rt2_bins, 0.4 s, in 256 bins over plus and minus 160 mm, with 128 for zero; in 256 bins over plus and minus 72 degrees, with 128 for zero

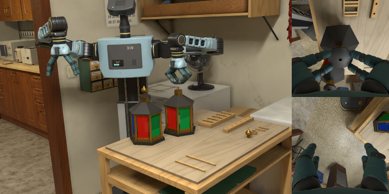R 525 -219 373, 0 0 -100, 0 100 0, 112, tips 19 -66 131, 19 66 131, -19 66 131, -19 -66 131. L 341 309 265, 0 1 -100, 65 76 1, 35, tips 19 25 110, 19 -26 111, -19 -25 111, -19 25 111. Base. Camera 2026 359 616, -96 -13 -24, -12 99 -6

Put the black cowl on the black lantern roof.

0 128 128 128 128 128 128 0 128 128 128 128 128 128 128 128 128 128 128 128 127 128 127 128 128 128 210 128 128 128 128 128 128 128 128 128 128 128 128 128 128 128
